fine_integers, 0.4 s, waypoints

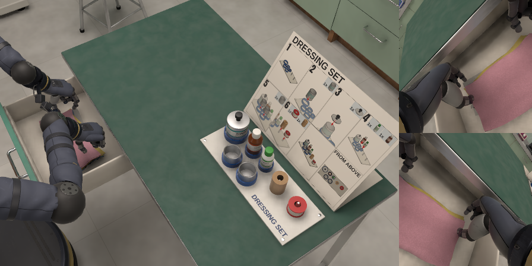R 497 -63 735, -11 0 -99, 99 1 -11, 25, tips 15 19 125, 15 74 125, 7 43 74, -10 41 66, -21 39 60. L 503 135 731, -14 3 -99, -97 17 14, 25, tips 15 -19 124, 15 -75 125, 7 -43 74, -10 -40 66, -21 -39 60. Base. Camera 305 -891 1895, 35 46 -82, 79 -61 0
49721,-6256,73489,-21594,-21749,1166,2487,1481,1898,12464,1511,7425,12522,654,4345,7391,-954,4052,6563,-2136,3933,5970,50335,13546,73071,19584,-23383,-1730,2479,1492,-1909,12421,1465,-7475,12502,651,-4300,7398,-994,-4043,6556,-2148,-3902,5966,0,0,0

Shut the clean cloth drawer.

49721,-6256,73889,-21605,-21756,1117,2812,1481,1498,12464,1511,7825,12522,648,4392,7306,-956,4055,6578,-2084,3947,5909,50335,13546,73471,19594,-23374,-1733,2560,1505,-1873,12442,1456,-7464,12500,649,-4307,7416,-996,-4052,6508,-2091,-3911,5903,1,0,2
